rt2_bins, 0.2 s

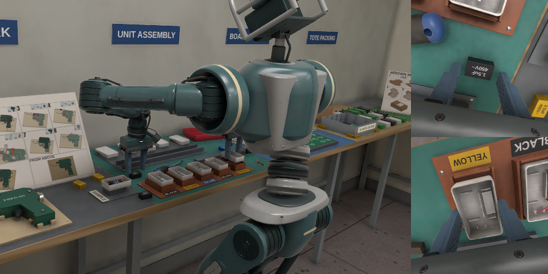R 333 -207 59, 0 0 -100, 0 100 0, 49. L 445 172 35, 0 0 -100, -3 100 0, 50. Base. Camera -705 987 618, 67 -67 -30, -68 -73 9

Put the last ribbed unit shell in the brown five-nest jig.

0 128 128 121 128 128 128 155 128 128 122 128 128 128 138 128 128 128
